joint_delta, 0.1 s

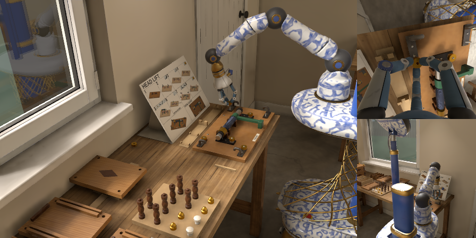R joints -10 51 12 78 -13 70 -115, 524 130 74, -27 -15 -95, -76 64 11, 15, tips 0 -16 145, 13 8 145, -14 8 145. Torso joints 518. Base. Camera -78 1719 893, 43 -77 -47, -88 -47 -5

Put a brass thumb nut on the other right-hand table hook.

R503507504499496495482485t500509496i486493491m512493494
